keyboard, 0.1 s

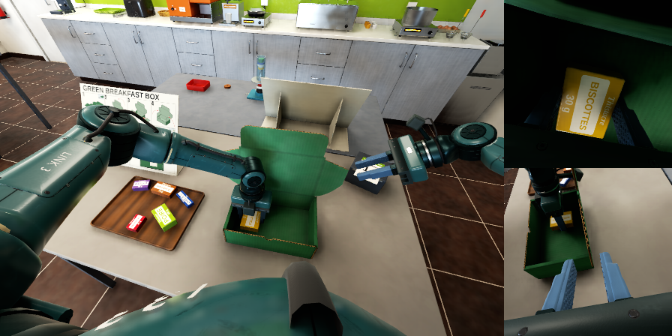R 284 384 375, -77 60 20, 22 -5 97, 30. L 0 581 359, 0 100 0, 98 0 -21, 57. Base. Head 12 45. Camera 601, 0 71 71, 100 0 0

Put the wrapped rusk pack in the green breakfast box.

L> f1 z15
